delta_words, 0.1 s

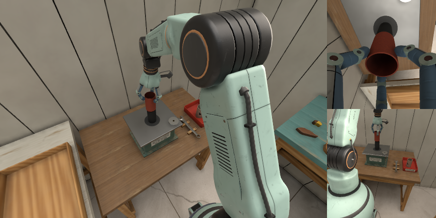R -65 477 534, -8 99 6, -20 4 -98, 48, tips 0 -31 146, 29 17 147, -28 16 146. Base. Camera 820, 0 73 69, 100 0 0

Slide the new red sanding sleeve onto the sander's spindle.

R down 2 away 1 tipaway 0 close 15t500508498i489494496m511494497 B500500500
